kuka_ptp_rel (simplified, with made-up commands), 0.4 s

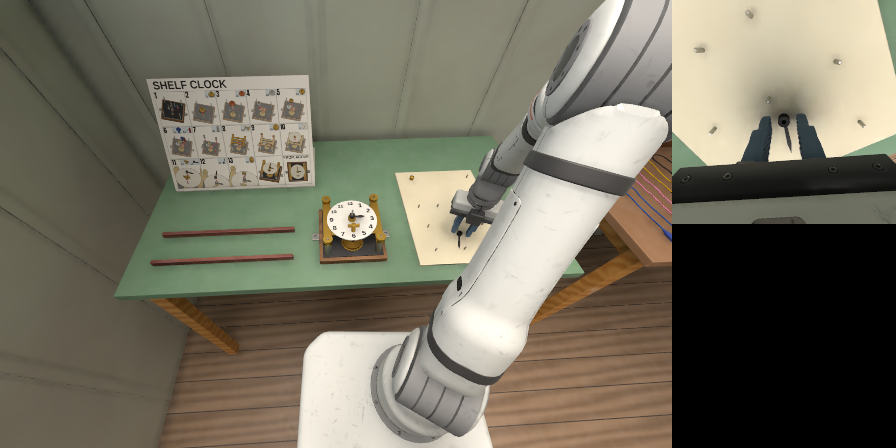R joints 28 22 123 0 35 -6, 437 -197 21, 0 0 -100, -36 -93 0, 28. Torso joints 410. Camera -2 150 625, 60 0 -80, 0 -100 0

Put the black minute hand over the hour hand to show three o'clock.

PTP_REL {A1 -0.01, A2 0.69, A3 0.15, A4 0.00, A5 -0.83, A6 0.01}
